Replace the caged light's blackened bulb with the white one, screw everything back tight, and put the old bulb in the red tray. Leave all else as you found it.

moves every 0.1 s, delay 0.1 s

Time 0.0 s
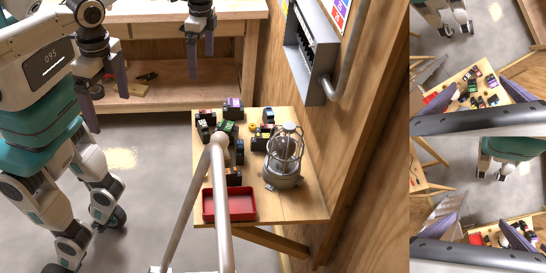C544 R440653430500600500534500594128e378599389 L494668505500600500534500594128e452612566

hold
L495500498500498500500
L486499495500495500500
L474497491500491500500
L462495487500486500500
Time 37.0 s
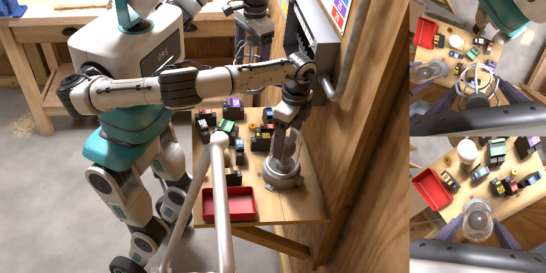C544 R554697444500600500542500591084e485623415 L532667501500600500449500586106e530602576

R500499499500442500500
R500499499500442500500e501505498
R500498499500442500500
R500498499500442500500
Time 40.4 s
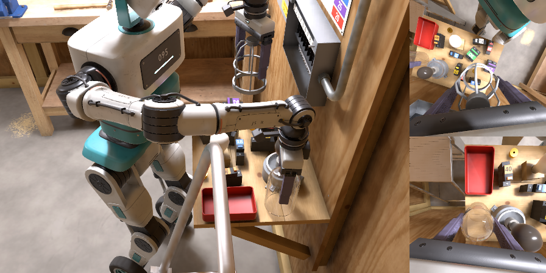C544 R550708416500600500508500600084e478630397 L532667501500600500449500586106e530602576

R500504500
R500502500500500500514
hold
hold
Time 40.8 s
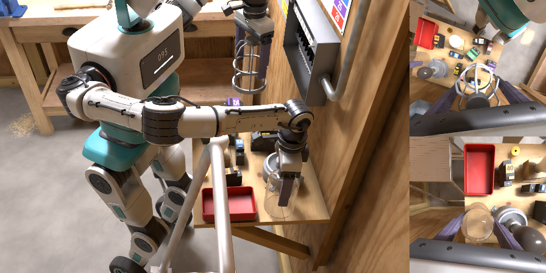C544 R549710416500600500508500600084e478631397 L532667501500600500449500586106e530602576

hold
R500502500
hold
hold
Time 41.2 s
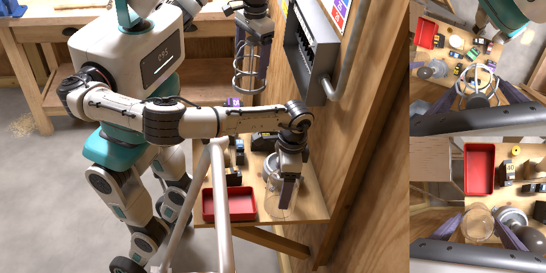C544 R549710416500600500508500600098e478631397 L532667501500600500449500586106e530602576

hold
R500490500
R500478500
R500463500
R500455501500501500482e496478506
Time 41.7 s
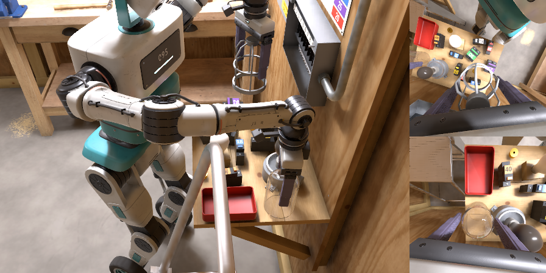C544 R549706416500600500508500600098e477629397 L532667501500600500449500586106e530602576

R501458506500504500500e499479510
R503467514500509500500e502484513
R505481529500519500500e508488519
R508491542500528500500
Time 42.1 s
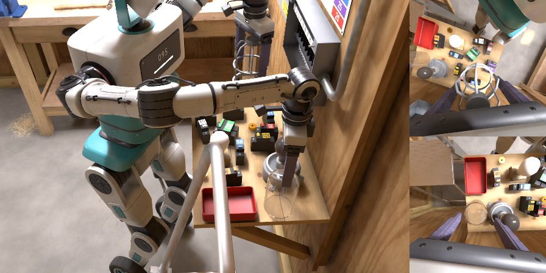C544 R550688418500600500515500599097e477621401 L532667501500600500449500586106e530602576

R509496549500532500500
R509498547500531500500
R506506535500524500500
R504515522501516500489
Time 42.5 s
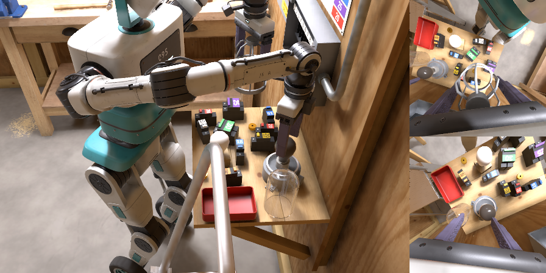C544 R553686438500600500557501582080e483618413 L532667501500600500449500586106e530602576

R502523510501510500500e503506503
R500526502500511499500e502505498
R500521500500525500500e500503499
R500514500500539500500
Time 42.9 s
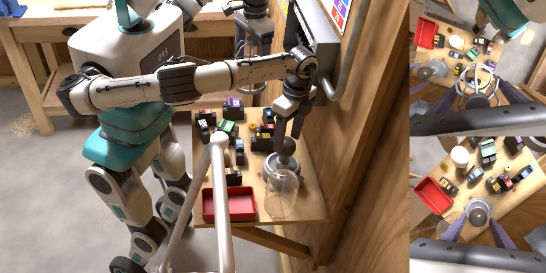C544 R554694444500600500573500568069e485621416 L532667501500600500449500586106e530602576

R500508500500537500500
R500505500500527500500
R500503499500516500500
R500502500500508499479
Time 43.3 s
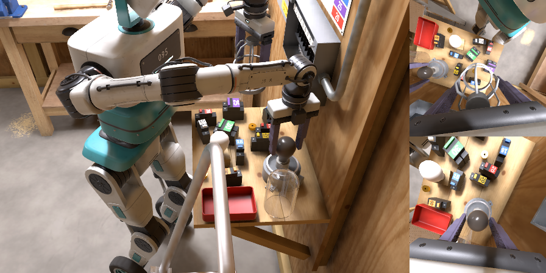C544 R554699444499600500598501521069e486621417 L532667501500600500449500586106e530602576

hold
hold
hold
hold
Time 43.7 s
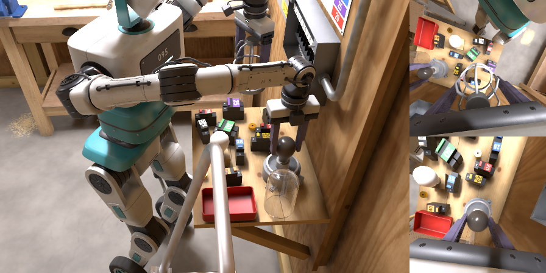C544 R554700444500600500599500517058e485621416 L532667501500600500449500586106e530602576

hold
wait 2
R500499500500477500500e501501500
R500499500500454500500
R500499500500446500500
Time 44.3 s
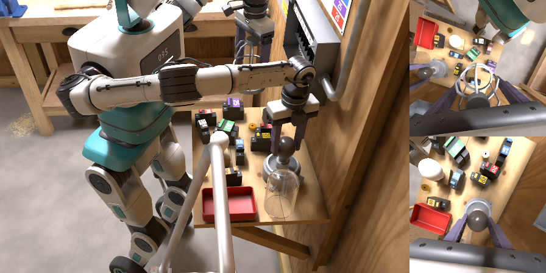C544 R554700444500600500592500539058e485621416 L532667501500600500449500586106e530602576

R500499500500445500500e501505497
R499499500500445501500
R499499500500446500500
R499499499500446500500e502506497
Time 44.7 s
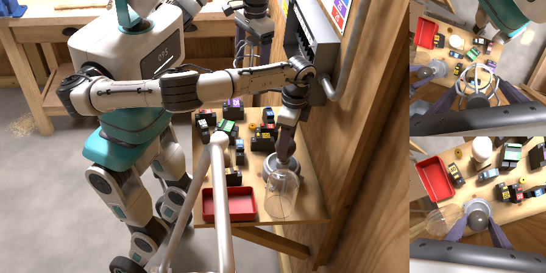C544 R555699444500600500533500594058e486624414 L532667501500600500449500586106e530602576

R499499499500446500500
R499499499500446500500
R499499499500446500500e501505498
R499499499500446500500
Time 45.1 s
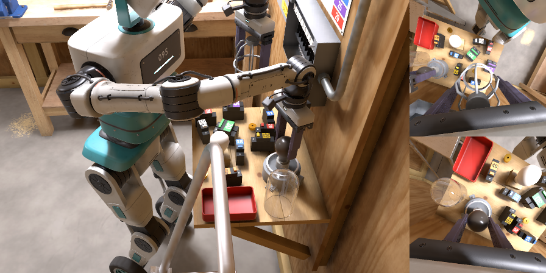C544 R555699444500600501453500588058e486627413 L532667501500600500449500586106e530602576

R499499499499446500500e501504499
R499499498499446500500
R500499498499446500500e500503499
R500499498500446500500
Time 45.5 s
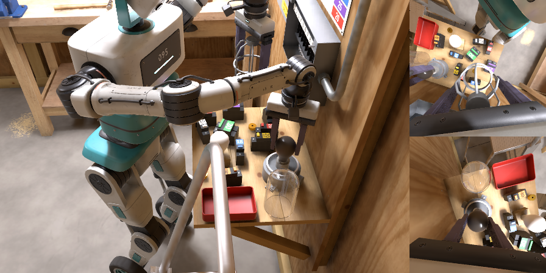C544 R554699445500600500401500515058e486630412 L532667501500600500449500586106e530602576

R500499498500450500511
R500500498499469500500
hold
R500500500500499500500
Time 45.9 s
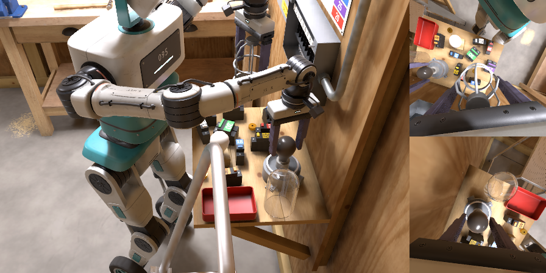C544 R554699444500600500405500468069e487632411 L532667501500600500449500586106e530602576

R500500501500504500500e499496501
R500500501500525500500e499494502
R500500500500547500500
R500500500500557500500
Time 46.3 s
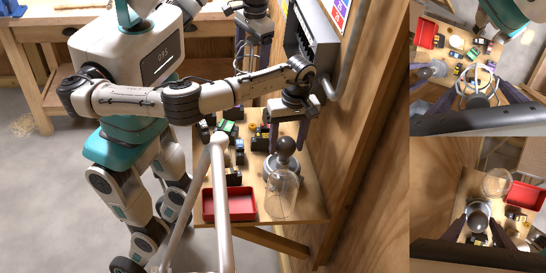C544 R554699444500600500400500504069e487630412 L532667501500600500449500586106e530602576

R500500500500559500500e499494502
R500500500500559500500
R500499500500559500500e499494502
R500500500500559500500
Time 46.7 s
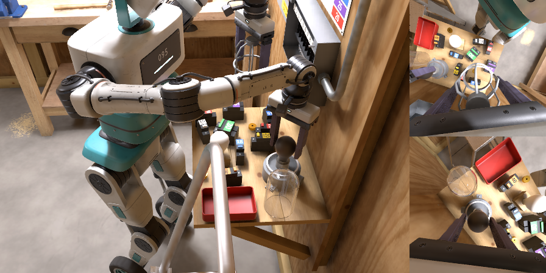C544 R554699444500600500441500581069e486628413 L532667501500600500449500586106e530602576

R500500500500559500500e499493503
R499500500500559500500
R500499500500558500500e499492504
R500500500500558500500
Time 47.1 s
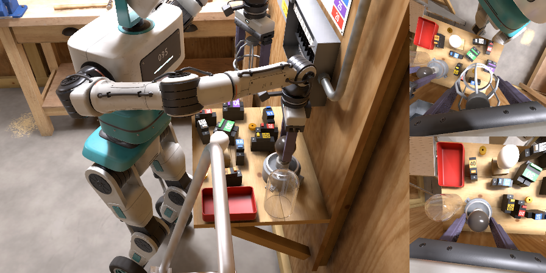C544 R554699444500600500515500599069e486626414 L532667501500600500449500586106e530602576

R500500500500559500500e499492504
R499500500500559500500
R500500500500559500500e499492505
R500500500500559500500
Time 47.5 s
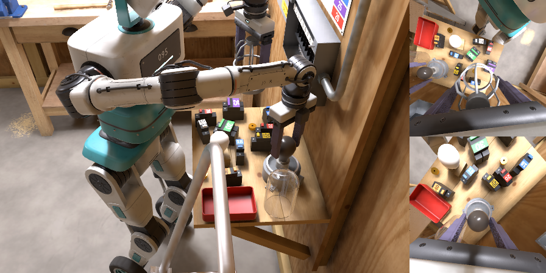C544 R554699444500600500592500540069e486621416 L532667501500600500449500586106e530602576

R500500500500555500479
R500500501500534499500
R500500500e499496502
R500500500500501500500
